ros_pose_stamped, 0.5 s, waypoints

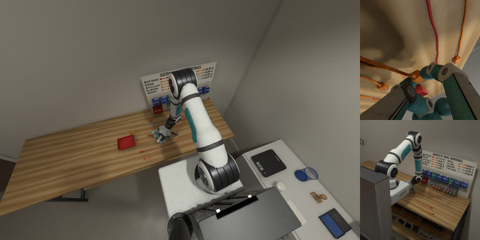R 466 188 51, -16 64 -76, -19 73 66, 38, tips 0 28 100, 13 -4 146, 16 22 108, -15 20 107, -14 -4 147. Camera 11 164 949, 53 -19 -83, -33 -95 0
pose: {position: {x: 0.4657, y: 0.1880, z: 0.0506}, orientation: {x: 0.117, y: -0.930, z: -0.347, w: 0.042}}
gripper: {position: 0.0378}
thumb: {thumb_x: 0.0000, thumb_y: 0.0282, thumb_z: 0.0998}
index: {index_x: 0.0134, index_y: -0.0040, index_z: 0.1460}
middle: {middle_x: 0.0161, middle_y: 0.0216, middle_z: 0.1079}
ring: {ring_x: -0.0153, ring_y: 0.0205, ring_z: 0.1073}
little: {little_x: -0.0139, little_y: -0.0039, little_z: 0.1465}

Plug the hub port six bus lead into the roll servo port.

pose: {position: {x: 0.4965, y: 0.1161, z: 0.1345}, orientation: {x: -0.014, y: -0.937, z: -0.349, w: -0.005}}
gripper: {position: 0.0386}
thumb: {thumb_x: 0.0000, thumb_y: 0.0282, thumb_z: 0.0997}
index: {index_x: 0.0073, index_y: -0.0030, index_z: 0.1435}
middle: {middle_x: 0.0161, middle_y: 0.0217, middle_z: 0.1079}
ring: {ring_x: -0.0154, ring_y: 0.0206, ring_z: 0.1074}
little: {little_x: -0.0091, little_y: -0.0033, little_z: 0.1443}
